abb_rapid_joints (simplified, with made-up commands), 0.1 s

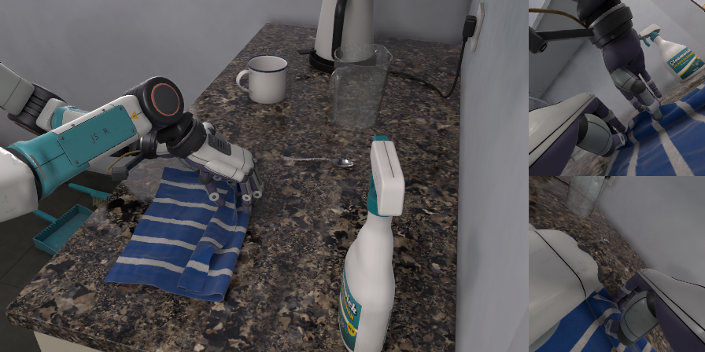R joints 84 0 -88 69 47 -65 60, 623 168 31, 4 1 -100, 95 30 4, 26, tips 15 27 122, 21 68 123, 4 68 123, -13 68 119, -27 70 108. L joints 15 36 -23 116 -24 -47 61, 600 233 36, 73 5 -69, -68 -10 -73, 0, tips 16 -41 123, 22 -54 121, 4 -51 123, -12 -48 120, -28 -50 106. Torso joints 378. Camera 815 -491 574, -17 79 -59, 98 21 1
T_ROB_R: MoveAbsJ [84.1,0.0,-88.2,69.3,46.8,-65.3,59.7], v10, fine, tool0;
T_ROB_R: g_MoveTo 25.9;
T_ROB_R: Set_thumb [14.8,27.2,121.7];
T_ROB_R: Set_index [20.7,68.3,123.3];
T_ROB_R: Set_middle [3.9,67.9,123.0];
T_ROB_R: Set_ring [-12.6,68.4,118.9];
T_ROB_R: Set_little [-27.4,70.2,107.8];
T_ROB_L: MoveAbsJ [14.8,36.1,-23.4,116.1,-24.0,-46.6,61.1], v10, fine, tool0;
T_ROB_L: g_MoveTo 0.0;
T_ROB_L: Set_thumb [15.5,-41.2,122.9];
T_ROB_L: Set_index [22.1,-54.0,120.9];
T_ROB_L: Set_middle [4.1,-50.5,123.2];
T_ROB_L: Set_ring [-12.4,-48.0,119.9];
T_ROB_L: Set_little [-28.1,-50.2,106.0];
Set_torso [377.8];

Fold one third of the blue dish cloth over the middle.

T_ROB_R: MoveAbsJ [84.1,0.1,-88.2,69.5,46.7,-65.4,59.8], v10, fine, tool0;
T_ROB_R: g_MoveTo 16.0;
T_ROB_R: Set_thumb [14.8,32.2,121.7];
T_ROB_R: Set_index [20.7,61.3,122.3];
T_ROB_R: Set_middle [3.9,62.9,123.0];
T_ROB_R: Set_ring [-12.6,64.4,119.9];
T_ROB_R: Set_little [-27.4,65.2,107.8];
T_ROB_L: g_MoveTo 0.1;
T_ROB_L: Set_thumb [17.2,-62.0,112.4];
T_ROB_L: Set_index [20.7,-43.3,116.6];
T_ROB_L: Set_middle [4.7,-43.7,119.7];
